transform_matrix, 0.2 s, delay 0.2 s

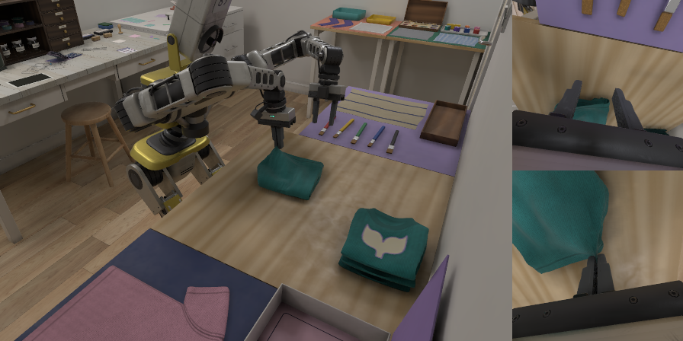R 304 112 62, 14 2 -99, -98 -16 -15, 3. L 362 280 101, 14 -28 -95, 99 14 10, 48. Base. Camera 909 -738 660, -53 64 -56, 77 64 1
right matrix: 0.157 -0.977 0.143 0.304 -0.988 -0.155 0.021 0.112 0.001 -0.145 -0.989 0.062; gripper: 0.003
left matrix: -0.107 0.985 0.135 0.362 0.949 0.141 -0.280 0.280 -0.295 0.098 -0.950 0.101; gripper: 0.048
base: 0.000 0.000 0.000

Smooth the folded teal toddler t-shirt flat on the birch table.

right matrix: 0.157 -0.978 0.138 0.309 -0.988 -0.156 0.017 0.106 0.005 -0.139 -0.990 0.079; gripper: 0.004
